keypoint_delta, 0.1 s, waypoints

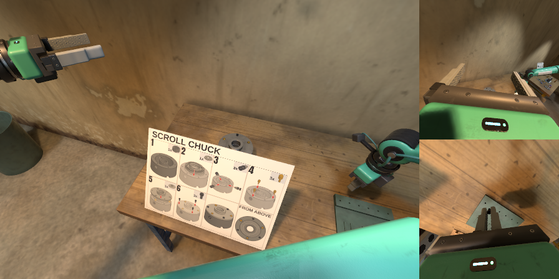R 473 590 299, 0 100 -1, 90 0 44, 9. L -248 182 407, 80 7 60, 60 -14 -79, 110. Base. Camera 690, 0 76 65, 100 0 0

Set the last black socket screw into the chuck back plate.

R410490540509500502491500498 L500500500500500500500500500 B500500500
